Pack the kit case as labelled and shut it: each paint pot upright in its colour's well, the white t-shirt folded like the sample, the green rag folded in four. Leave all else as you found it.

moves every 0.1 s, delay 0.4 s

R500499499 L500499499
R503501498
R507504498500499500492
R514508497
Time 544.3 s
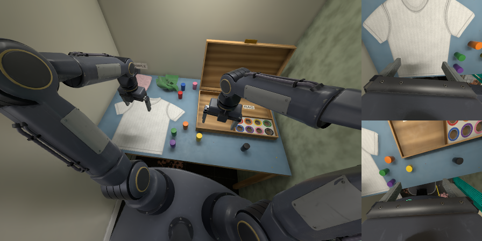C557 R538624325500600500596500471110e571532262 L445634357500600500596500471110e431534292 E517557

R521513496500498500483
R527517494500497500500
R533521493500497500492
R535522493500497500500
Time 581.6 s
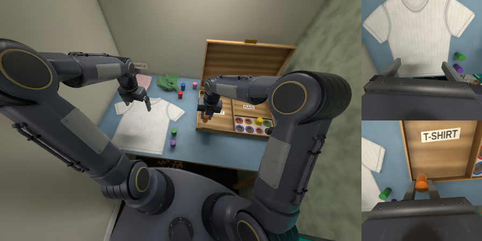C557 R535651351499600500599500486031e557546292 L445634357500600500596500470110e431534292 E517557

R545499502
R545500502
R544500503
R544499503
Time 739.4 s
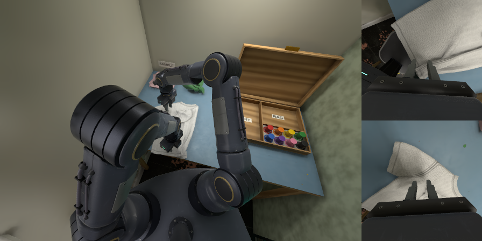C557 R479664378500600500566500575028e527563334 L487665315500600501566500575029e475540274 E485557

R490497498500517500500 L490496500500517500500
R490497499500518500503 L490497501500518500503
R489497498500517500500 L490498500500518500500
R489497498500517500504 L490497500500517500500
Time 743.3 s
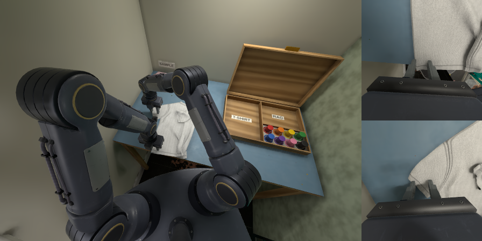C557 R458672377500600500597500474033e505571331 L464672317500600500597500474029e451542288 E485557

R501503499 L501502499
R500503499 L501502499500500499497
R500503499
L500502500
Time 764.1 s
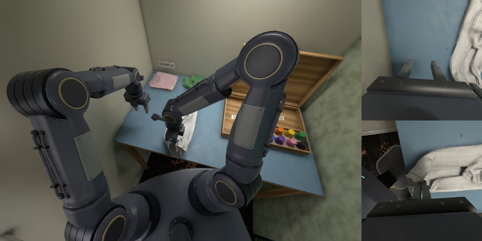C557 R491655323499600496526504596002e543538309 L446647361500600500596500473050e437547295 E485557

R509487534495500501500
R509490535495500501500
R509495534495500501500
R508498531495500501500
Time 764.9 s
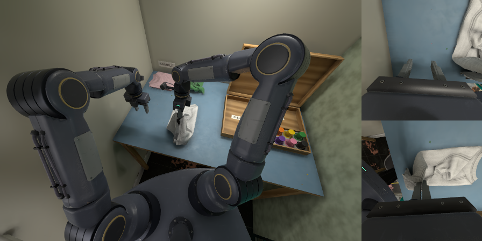C557 R499641351495598479526521594002e552546318 L446647361500600500596500473050e437547295 E485557

hold
hold
hold
R503502512498501501500
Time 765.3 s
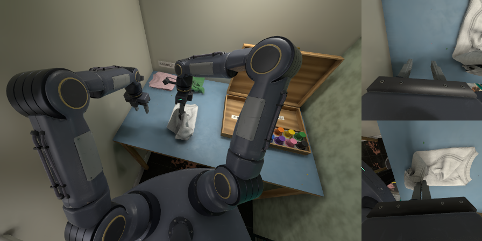C557 R500641355494597478525523594002e552546319 L446647361500600500596500473050e437547295 E485557

R506506526495501501500
R508510531494500502500
R507513529495500502500
R507515525496500501500
R506516522496500501500
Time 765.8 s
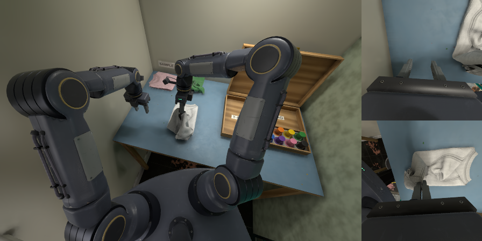C557 R500642357494597477526524594002e552547321 L446647361500600500596500473050e437547295 E485557

R506519520496500501500
R505520517496500501500
R503520513496500501500
R503520511496500501500
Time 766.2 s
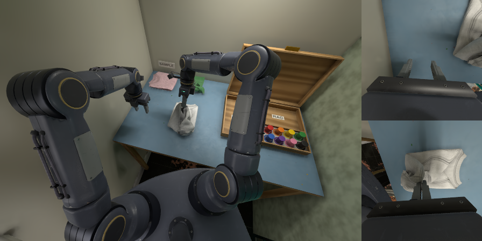C557 R503647369491595469525532591002e550557330 L446647361500600500596500473050e437547294 E485557

R502519508497500501500
R502518506498500501500
R501516504
R500513503
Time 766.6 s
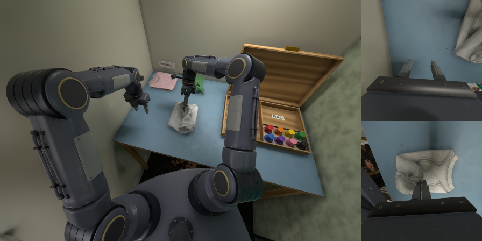C557 R505656377490592463525539589002e548568338 L446647361500600500596500473050e437547294 E485557

R500507501
R500502499
hold
hold
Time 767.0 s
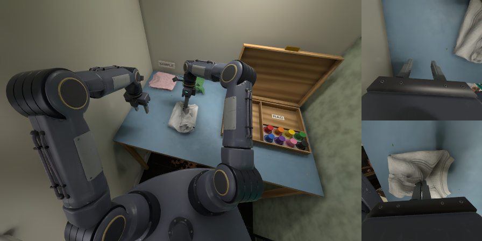C557 R506664380489591459524542587002e547576342 L446647361500600500596500473050e437547294 E485557

hold
hold
hold
hold
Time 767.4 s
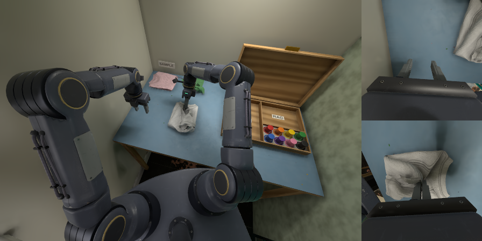C557 R506666381489591460524542588002e547577343 L446647361500600500596500473050e437547294 E485557

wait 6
R500499499500500500510
hold
hold
hold
R500499499500500500511
hold
R500499499500500500507
hold
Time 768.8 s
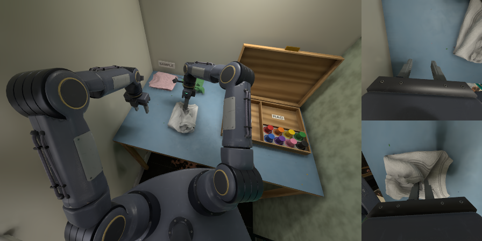C557 R506666381489591460524542588012e547577343 L446647361500600500596500473050e437547294 E485557

R500499500
R500498502
R501496505
R502488507502500500500
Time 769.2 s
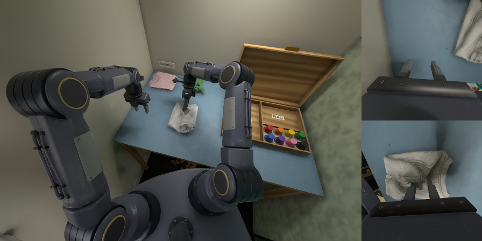C557 R506666381489591459524542588030e547577343 L446647361500600500596500473050e437547294 E485557

R502479507505500499503
R501472502508500498500
R499470495509500497505
R497477483509500497500
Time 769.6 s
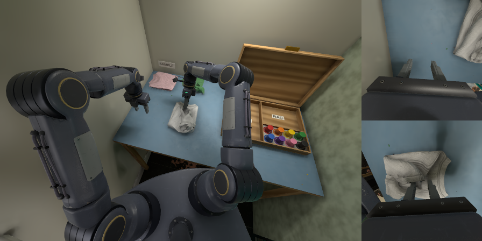C557 R507665383489591460524542588030e546577343 L446647361500600500596500473050e437547294 E485557

R495487473509500497500
R494494467509500497500
R493497466509500498503
R493498467509500498500
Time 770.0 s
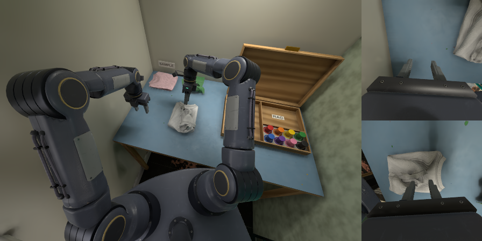C557 R507654383492595470525531592035e548565336 L446647361500600500596500473050e437547294 E485557

R493498467508500498500
R494500467508500498500
R494503468508500498500
R495508473506500498500
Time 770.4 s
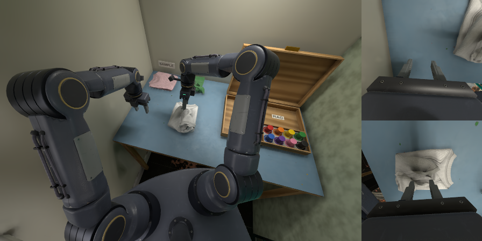C557 R505652371495598482526519595038e550555328 L446647361500600500596500473050e437547294 E485557

R496512479505500498500
R498512486
R498508491502500500500
R499504495501500500500
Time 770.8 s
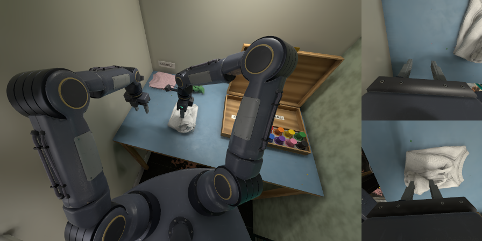C557 R501653356498600496526504596038e548545318 L446647361500600500596500473050e437547295 E485557

R500500498
hold
hold
hold
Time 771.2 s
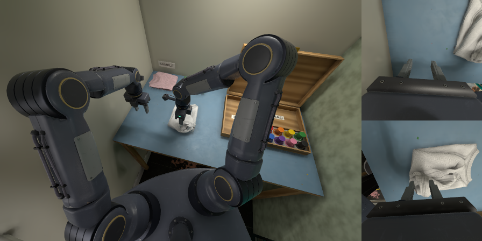C557 R501657351500600500527500596038e546544317 L446647361500600500596500473050e437547295 E485557

R500501499
R500504499
R501508499
R502511499
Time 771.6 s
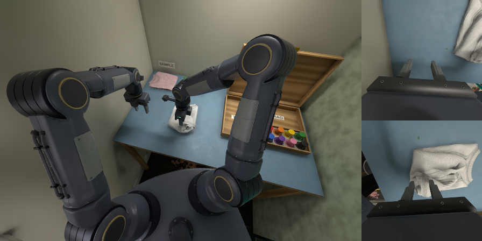C557 R501657351500600500526500596038e546544317 L446647361500600500596500473050e437547295 E485557

R502513499
R501515499
R501514500
R502512500
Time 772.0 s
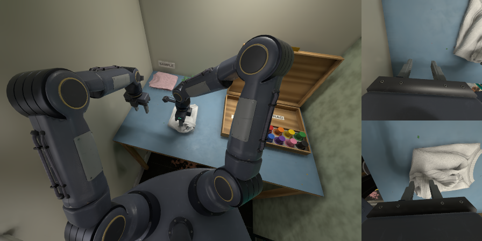C557 R501660351500600500526500596038e545545318 L446647361500600500596500473050e437547295 E485557

R501509499
R500505499500500500492
hold
R501500501
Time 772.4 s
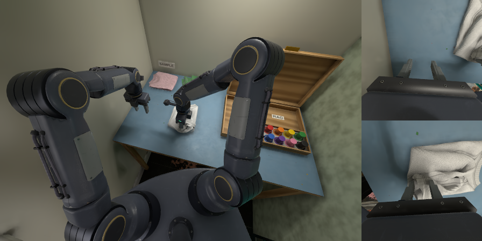C557 R502667351500600500527500596038e543548322 L446647361500600500596500473050e437547295 E485557

R501499501
R501499501500500500492
R500499501
R500499501500500500492
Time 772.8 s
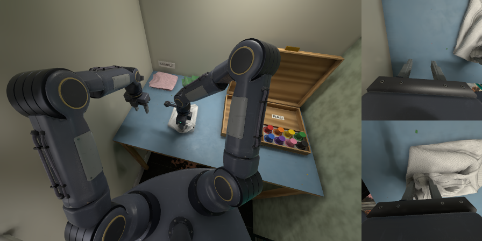C557 R502668351500600500527500596030e542549323 L446647361500600500596500473050e437547295 E485557

R500499501
R501500501500500500494
R501500501
R500499501501500500497
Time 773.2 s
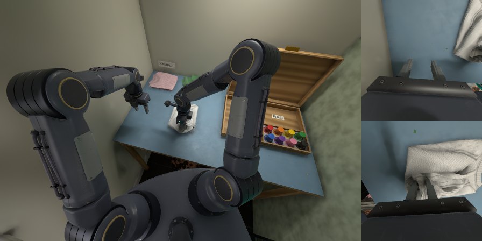C557 R502668352500600500527500596014e543549323 L446647361500600500596500473050e437547295 E485557

R500499500
R500499499500500500497
hold
hold
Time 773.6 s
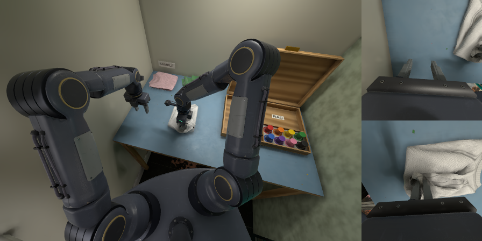C557 R502668353500600500526500596003e543549323 L446647361500600500596500473050e437547295 E485557

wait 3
R501496499500501500500
R502492500500503500500
R503485500500505500500
R505479501500507500500
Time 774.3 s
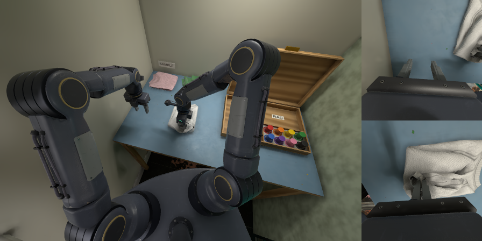C557 R502668353500600500526500596003e543549323 L446647361500600500596500473050e437547295 E485557

R508474502500509500500
R510473503500511500500
R512478504500513500500
R513484505500515499500
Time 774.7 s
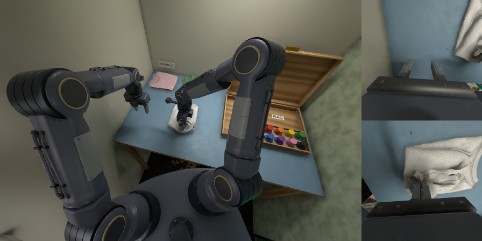C557 R504663353500600500533500594003e545546320 L446647361500600500596500473050e437547295 E485557

R514488505500516499500
R514491505500516500500
R516493505500516500500
R516495506501516500500
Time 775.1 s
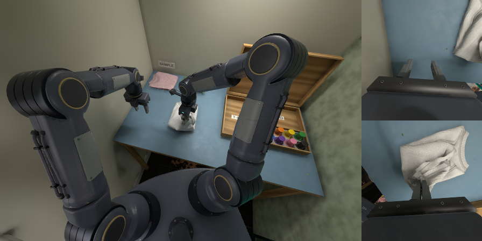C557 R508654355500600500548500588003e549543315 L446647361500600500596500473050e437547295 E485557

R516497506501516500500
R514499506501516500500
R512501505502516501500
R511502505503516501500
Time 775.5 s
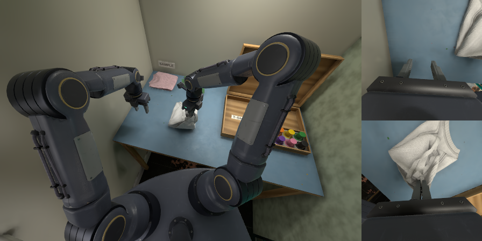C557 R515650358500600500569500572003e552540311 L446647361500600500596500473050e437547295 E485557

R510503504503515501500
R509503504503515501500
R510504505504516501500
R510505505504516501500
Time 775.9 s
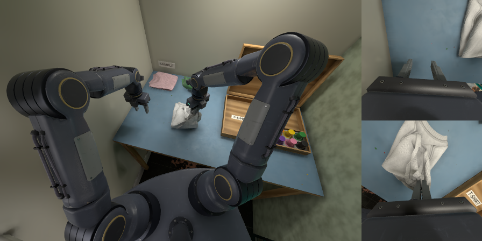C557 R520651360499600502583500556003e553540310 L446647361500600500596500473050e437547295 E485557

R509506504504515501500
R509506504503515502500e502502502
R508505504503514502500e502502503
R508504503503512501500
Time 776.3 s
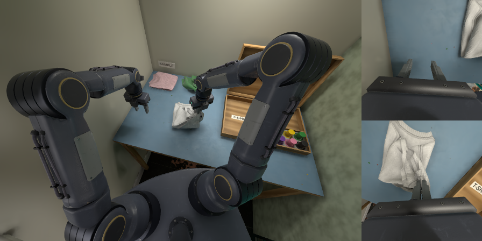C557 R525653363499600508594499533003e553539309 L446647361500600500596500473050e437547295 E485557

R505503502502509500500
R503502501501505500500
R501500500501502500500
hold
